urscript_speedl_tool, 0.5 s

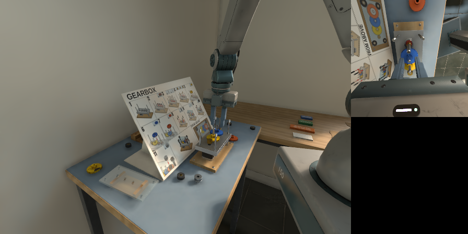R 157 251 568, 0 100 0, 85 0 -52, 25. Base. Camera 1231, -1 37 93, 100 1 0

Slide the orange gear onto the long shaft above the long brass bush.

speedl(in_tool([0.170, 0.045, -0.032, 0.01, 0.00, -0.63]), a=5)
rq_move(177)
set_base([0.000, 0.000, 0.000])
